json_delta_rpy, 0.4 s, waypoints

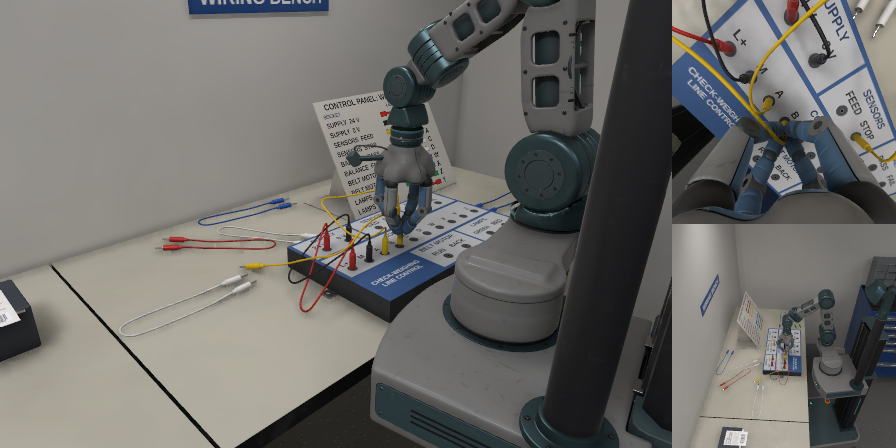R 329 -212 914, 0 0 -100, -1 -100 0, 7, tips 0 -13 158, 14 0 158, 0 13 159, -12 0 159. Base. Camera -93 601 1317, 53 -75 -41, -82 -58 0

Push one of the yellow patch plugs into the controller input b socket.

{"arm": {"position": {"x": -0.5, "y": -0.6, "z": -7.7}, "grip": 0.00, "thumb": {"thumb_x": 0.0, "thumb_y": 9.5, "thumb_z": -3.1}, "index": {"index_x": -11.4, "index_y": 0.0, "index_z": -4.2}, "middle": {"middle_x": 0.0, "middle_y": -12.0, "middle_z": -5.0}, "ring": {"ring_x": 9.6, "ring_y": 0.0, "ring_z": -5.1}}}
